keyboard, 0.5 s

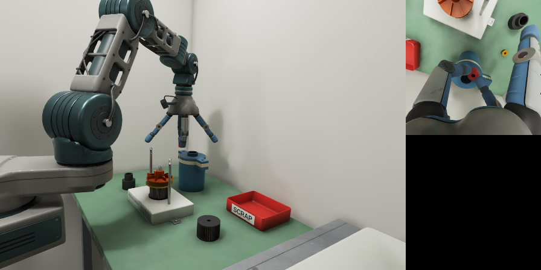R -62 202 914, 0 100 0, -20 0 98, 18, tips 0 -18 157, 115 0 146, 0 19 157, -115 0 146. Base. Camera 375, 1 19 98, 100 -5 0

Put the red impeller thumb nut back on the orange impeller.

> a38 r5 s105 q4 x15 index -7 0 4 ring 7 0 4
